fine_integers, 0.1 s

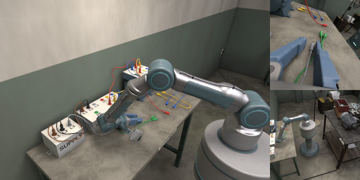R 469 246 19, 7 -92 -39, -100 -9 2, 27. Base. Camera -196 765 731, 70 -50 -52, -56 -83 4
46917,24613,1889,15826,-14301,10257,2728,0,0,0

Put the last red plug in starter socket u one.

46903,24661,1758,15845,-14332,10247,0,-1,0,0
